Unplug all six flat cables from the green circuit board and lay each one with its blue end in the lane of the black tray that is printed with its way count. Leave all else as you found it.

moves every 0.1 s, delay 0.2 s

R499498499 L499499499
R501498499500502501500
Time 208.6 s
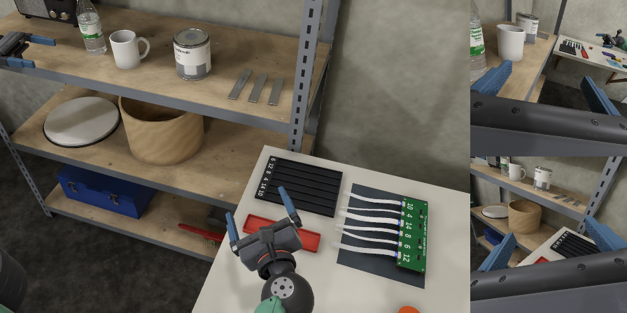C545 R510667383480507598588457521110e456677222 L361660516598507481481499402110e214725479

R505499499499506502500
R509499498498511503500
R513499497498514504500
R516500497497517505500
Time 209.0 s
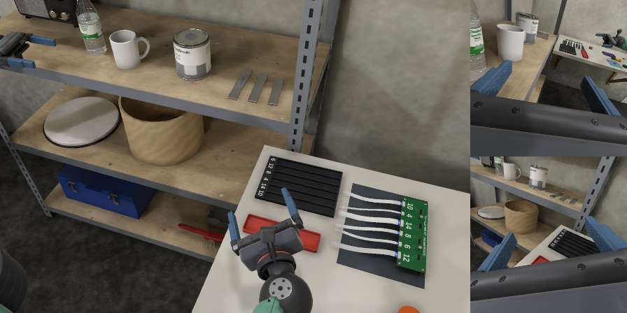C545 R512667383488508599591460514110e455674220 L362660516598507481481499402110e214725479

R517500498497518506500
R517500498497517506500
R517500497498517506494
R517500497498517506500
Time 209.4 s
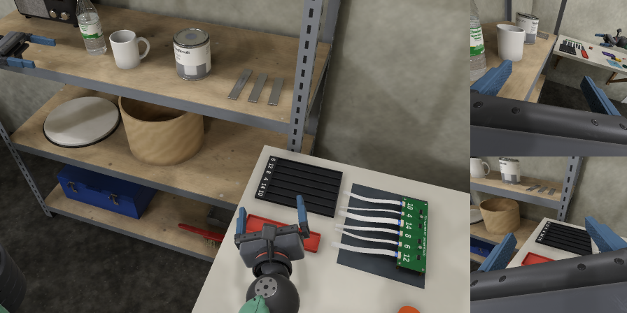C545 R520668382512512599595468493110e451660218 L361660516598507481481499402110e213725479

R517500497497518506485
R517500497497517506500
R516500498498517506491
R517500497498517507500
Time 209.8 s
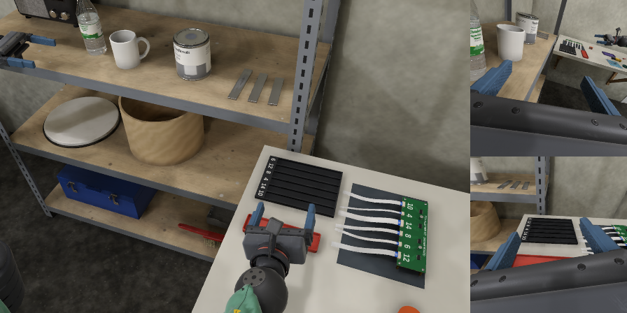C545 R527668381532518593593475473095e450645219 L362660516598507481481499402110e214725479

R517500497498517507490
R517500498499517507500
R517500498499517507491
R518500497499518507500
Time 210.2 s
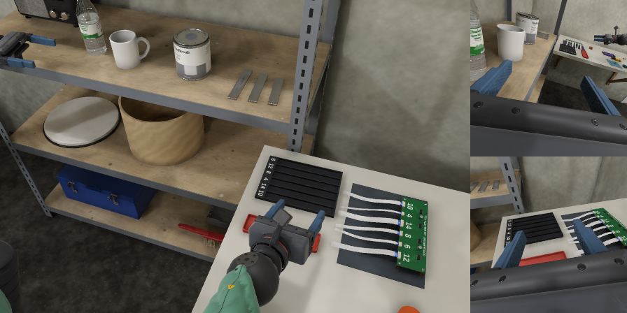C545 R534669380552525582586484451076e451621226 L361660516598507481481499402110e214725479

R517499497499517506490e512458533
R518499497499517506500e513463534
R518500497500517506490e513465536
R518501497500518506500e514466538
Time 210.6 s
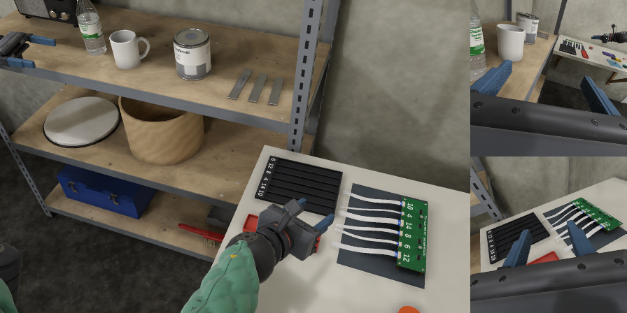C545 R543670380568532566572491431057e454601239 L361661516598507481481499402110e214725479

R517501497500518506491e515470537
R518501497500517506500e516475537
R518501497500517506490 L498498499
R518501496500518505500
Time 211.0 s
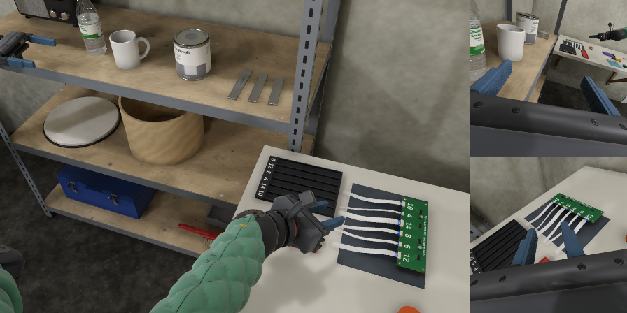C545 R552671379580540545549498413038e460584256 L361660516598507481481499402110e213725479

R517502496501518504495e520492530
R518503497501518504500e523500526
R518503497500518505500e523500528
R518503496500518505500e522498531
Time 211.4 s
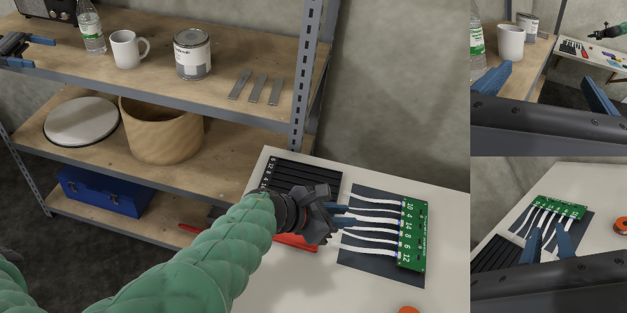C545 R560673378586546523525501403023e467580269 L361660516598507481481499402110e213725479

R518504496500518504500
R516505497500518503500
R516506496500518503500
R516508496500518503500
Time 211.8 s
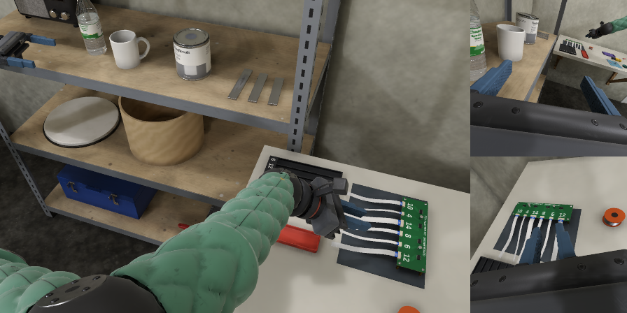C545 R568675377586552500498502400023e474579280 L361660516598507481481499402110e213725479

R516508496499518503500
R515509497499515502500
R513510496499512501500
R511511495499507499500
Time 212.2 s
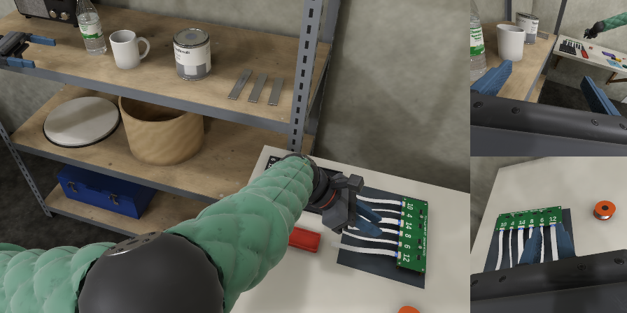C545 R575679375581555480476501403023e481581289 L361660516598507481481499402110e213725479

R509510496499503498500
R505507497
R501501499500500499500
hold
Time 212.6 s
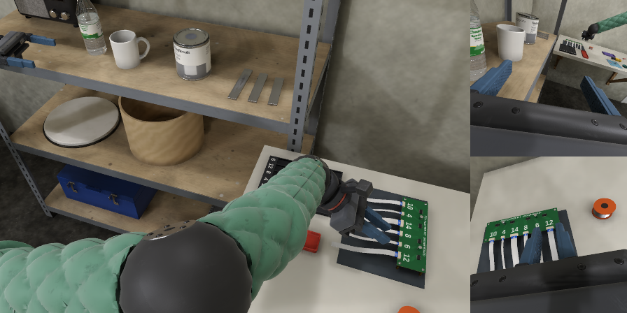C545 R580685374579554472467500406023e488585295 L361660516598507481481499402110e213725479

hold
hold
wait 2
R498497498
hold
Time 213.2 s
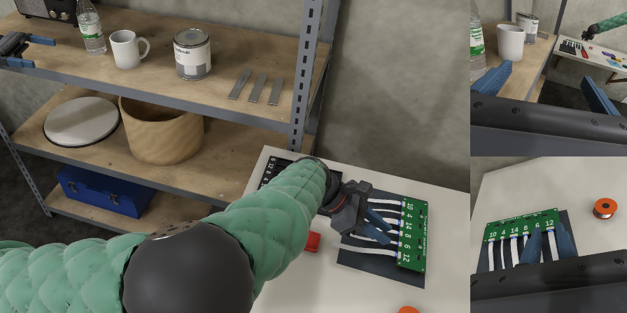C545 R580685374580554472467500406023e488586295 L361660516598507481481499402110e213725479

hold
hold
R504506498
R510515497
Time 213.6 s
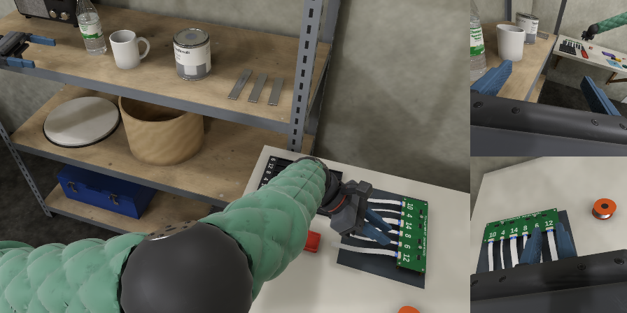C545 R580685374580554472467500406023e487585294 L361660516598507481481499402110e213725479

R513520497
R512519497500501500500
R510515497
R508512498
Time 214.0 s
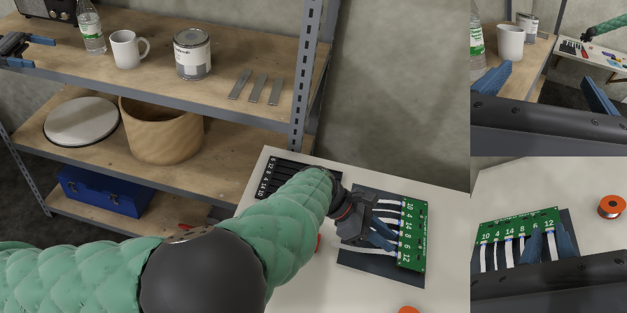C545 R585693373579554472466500406023e492590296 L362660516598507481481499402110e213725479

R506510498
R504508498
R503505498
R501502498
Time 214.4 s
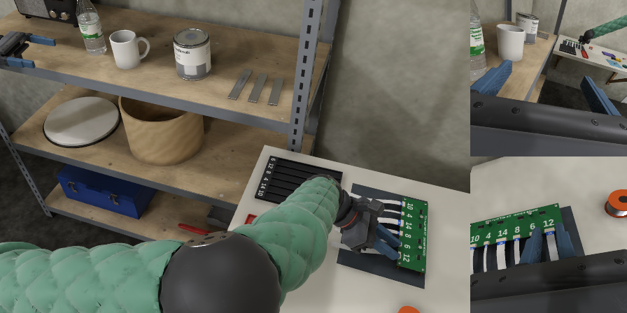C545 R588698372579554471466500406023e494594297 L361660516598507481481499402110e213725479

R500500499
hold
R499498499500500500485
hold
hold
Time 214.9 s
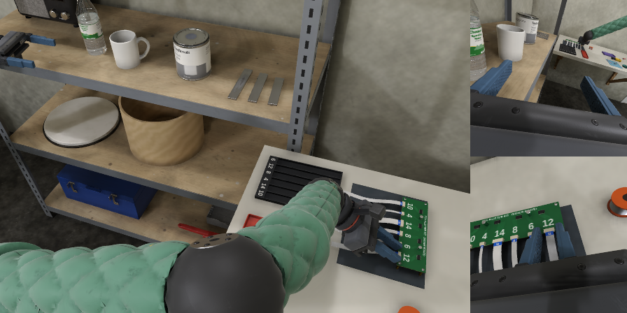C545 R589699372579554471466500406023e495595298 L361660516598507481481499402110e213725479

hold
hold
R499498499500500499496
hold
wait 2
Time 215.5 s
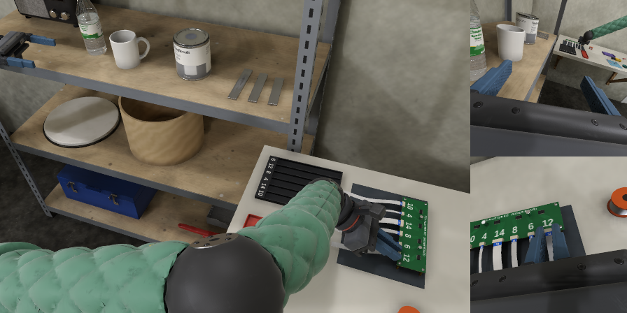C545 R589699372579554471466500406012e495595298 L361660516598507481481499402110e213725479

hold
R497498500
R495498501
R492498502
R490498502
R490498502
R491496503
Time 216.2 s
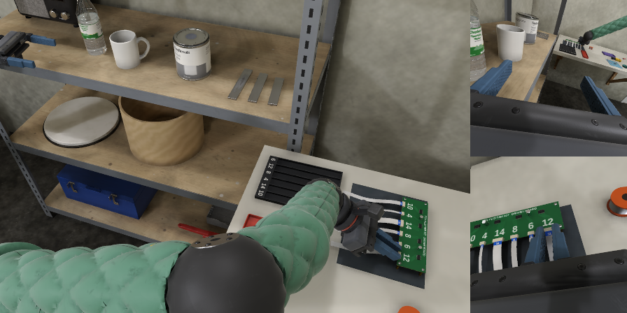C545 R588699372580553471466500406012e495594298 L361660516598507481481499402110e213725479

R489487503
R487475504
R484461505
R482452506
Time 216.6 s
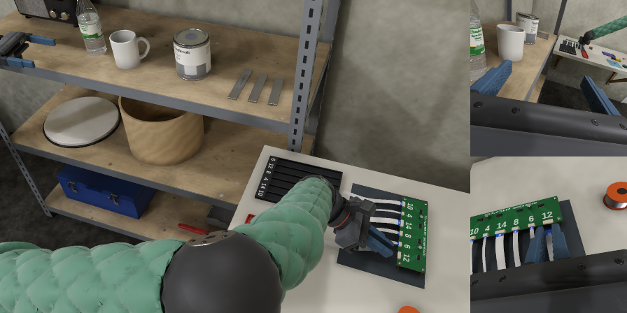C545 R584696374580553471466500406012e493591297 L362660516598507481481499402110e213725479

R479450513
R477456522
R477469533500500501500
R477481542
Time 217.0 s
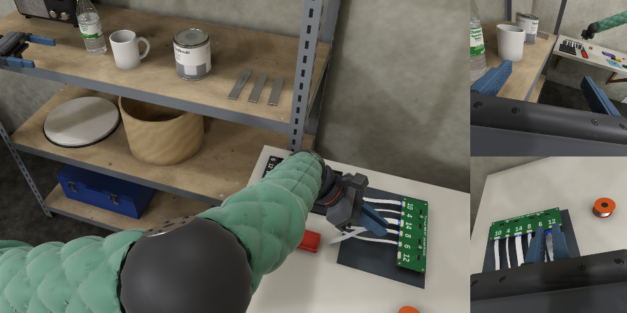C545 R575677379580553472466500406012e485582296 L361660516598507481481499402110e213725479

R477491548
R477497549501500501500
R477499549
R478499549
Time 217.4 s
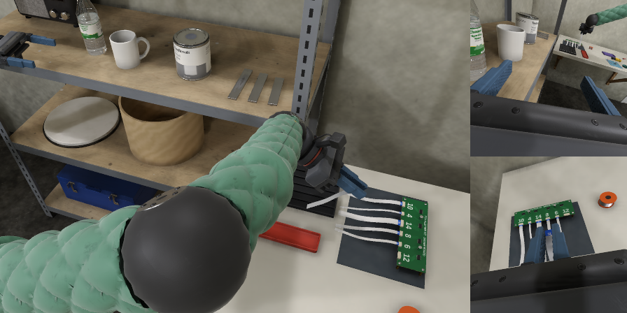C545 R566671398579554471466500406012e490583307 L362660516598507481481499402110e213725479

R477499550500499501500e513504549
R478501549e509502550
R480503544501499501500e507503548
R484506535
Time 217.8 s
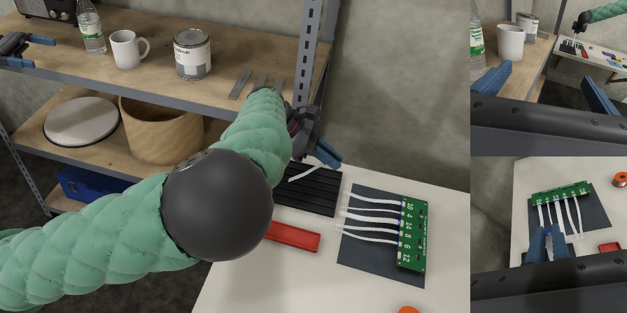C545 R557671419578555472466499406012e494584325 L361660516598507481481499402110e213724479

R488507525
R492507516
R495504508
hold
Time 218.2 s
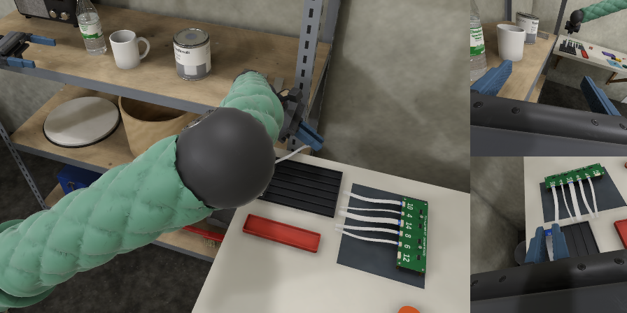C545 R551675433578556472467500406012e496585336 L361660516598507481481499402110e213724479

hold
hold
hold
R499498499
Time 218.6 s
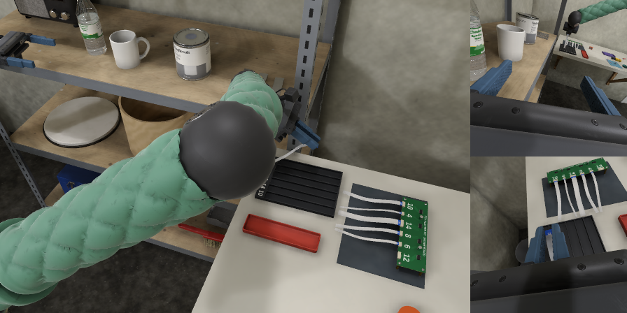C545 R550676435578556473467500406012e496585337 L361660516598507481481499402110e213724479

R502504498
R506515496
R512525493
R518532492
R520532492
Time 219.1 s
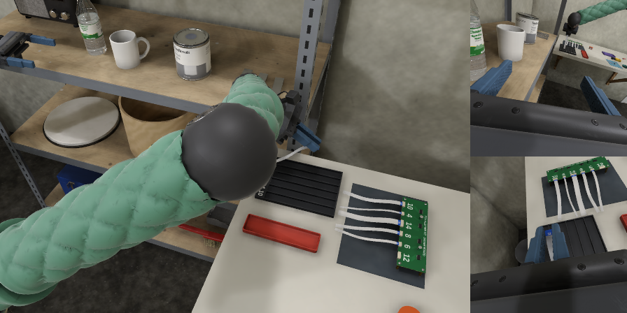C545 R552680434578556473467500406012e498588338 L361660516598507481481499402110e213724479

R518529492
R515524493
R511519494
R507514496
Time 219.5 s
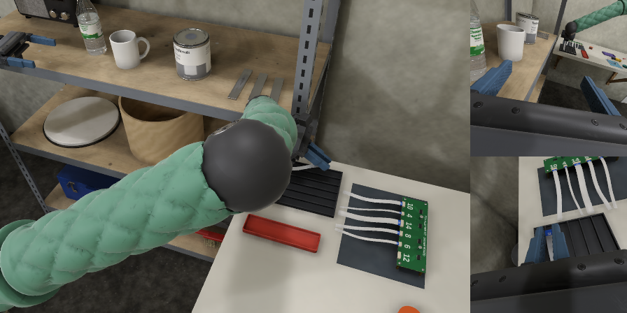C545 R561694431578556473467500406012e503596339 L361660516598507481481499402110e213724479

R504510498
R502506498
hold
hold
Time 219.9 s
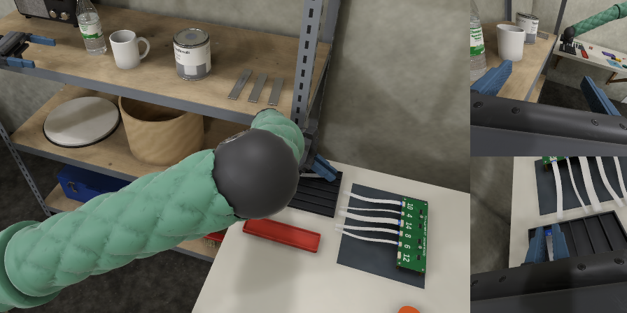C545 R564701430578556473467500406012e505599340 L361660516598507481481499402110e213724479

R498497500500501500500
hold
R499498499
hold
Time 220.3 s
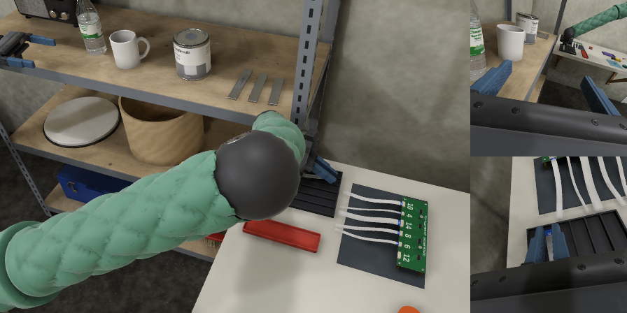C545 R564701430578556472466500406012e505599341 L361660516598507481481499402110e213724479

R499498499500500500510
R499498499500500500508
hold
R499497499
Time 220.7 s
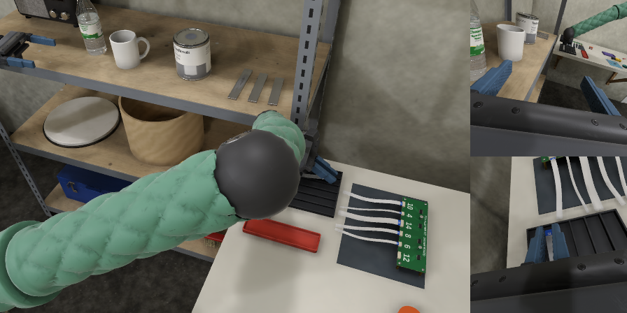C545 R564702430578556472466500406022e505599341 L361660516598507481481499402110e213724479

R500491497
R502480491
R507473480
R512472465500500499500e493489472
